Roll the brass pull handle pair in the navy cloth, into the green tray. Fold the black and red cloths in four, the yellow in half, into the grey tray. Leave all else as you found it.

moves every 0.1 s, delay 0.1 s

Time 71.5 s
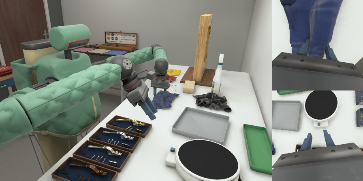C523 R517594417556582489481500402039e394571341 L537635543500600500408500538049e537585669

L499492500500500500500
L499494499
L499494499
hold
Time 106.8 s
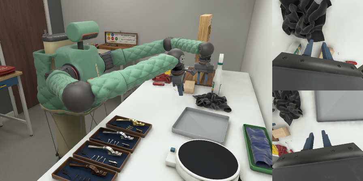C523 R564610505525594524466531411027e448577422 L601615552500600500406500535030e564571673

R525514514508501503500 L491516511500514500500
R527516516508502503497 L492519509500512500500
R531521520508502502500e532520518 L493523508500511500500
R533524524508502501500e533522520 L493525507500511500500
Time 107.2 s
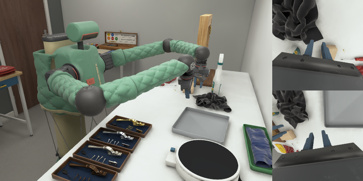C523 R578618512521591535463541417025e459583427 L598624556500600500416500554027e564576678

R528522522507502501500e530523519 L494521505500508500500
R520516515505502501500e521521514 L496515503500505500500
R510508508503501500500e513513509 L497507500500503500500
R502501502e507507505
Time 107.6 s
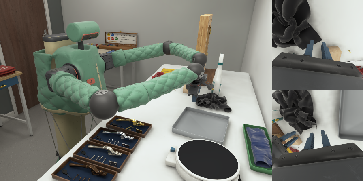C523 R587625519520589541460546421024e467589433 L597631558500600500421500561027e564579680

Re504504503
hold
R499499500
R500501501 L499500500
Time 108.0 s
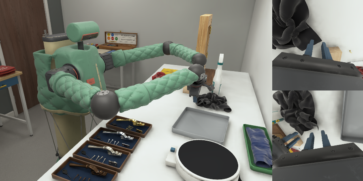C523 R587625519521589542460546421024e467589433 L597631558500600500421500561027e564579680

R500503502 L499501500
R501506503501500500500 L498502499
R502508504 L498503498
R502510504 L498504498
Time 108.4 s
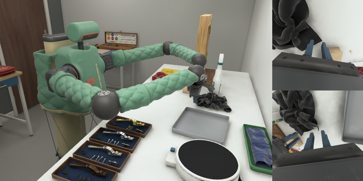C523 R588628521521588542460547421024e468591434 L597632558500600500421500561027e564580680

R503509504500500499500 L498504499
R503510504 L498504499
R502509505 L498503499e502501493
R501507504 L498502498e502501493
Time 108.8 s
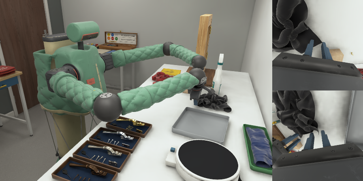C523 R589633522521588542461547421024e469593435 L596635557500600500421500561027e565580680

R500504503 L498500498
R500502501 L499501499
L499499500
hold
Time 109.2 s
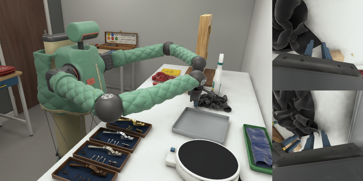C523 R590635523521588542461547421024e470594435 L596636557500600500421500561027e565580679

hold
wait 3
L498498499
hold
hold
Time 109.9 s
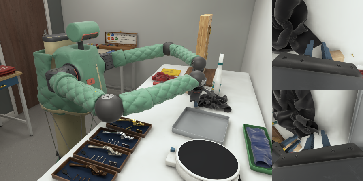C523 R590635523521588542461547421024e470594435 L596636557500600500421500561027e565580679

hold
R498498500500500500487 L499500499500499499500
R498498500500500500475 L499501499
L499502499
L499501500
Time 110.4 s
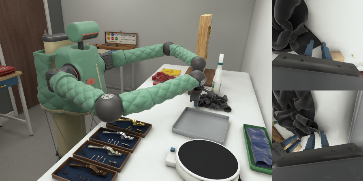C523 R590635524521588542461547421001e470594435 L596637556500600500420500560027e565581679

L499500500
L499499500
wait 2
L499499499
L499500500
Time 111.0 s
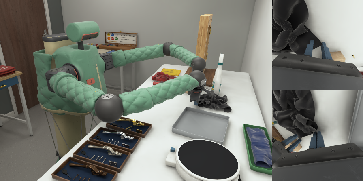C523 R590635524521588542461547421001e470594435 L596637556500600500420500560027e565581679

L499501500
L498501500500500500497
L498502500500500500496
L499502500501500500508
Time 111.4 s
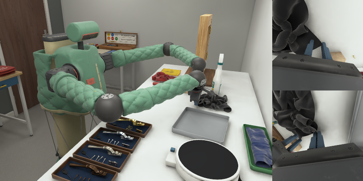C523 R590635524521588542461547421001e470594435 L596638556501600500420501560023e565581679

L499502499501500500497
L500501499
L500502498500500500491
L501502498
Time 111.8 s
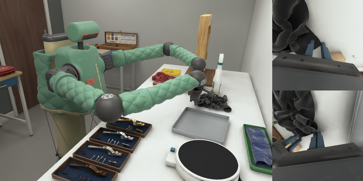C523 R590635524521588542461547421001e470594435 L597638556501600500420500560016e565581679

L500501498500500500497
L501501498
L501501498500500500497
hold
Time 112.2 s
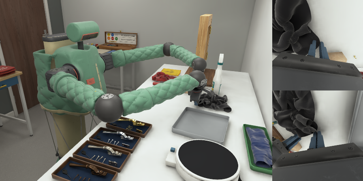C523 R590635524521588542461547421001e470594435 L598638556501600500420500560010e565581678

L500502499500500500495
L501501498500500500495
hold
L500502498
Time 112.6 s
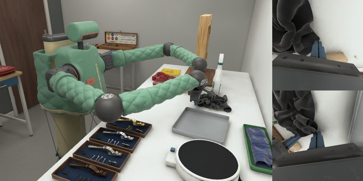C523 R590635524521588542461547421001e470594435 L598638555500600500420500560001e565582678

L500502498
hold
L499501499
hold
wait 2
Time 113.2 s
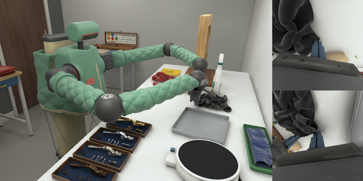C523 R590635524521588542461547421001e470594435 L599638555500600500420500560001e565582677

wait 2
R498497499 L498499500
R497495499 L498497500
R496492499 L497493500
R495490499 L497488500
R494489498 L497486500
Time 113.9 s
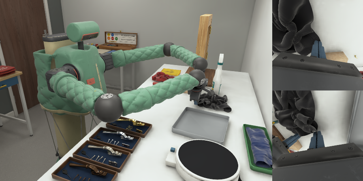C523 R589632523521588542461547421001e469593434 L598636555500600500420500560001e565581678

R494490498 L497487500
R495492498 L497489500
R496494499 L498492500
L499495500
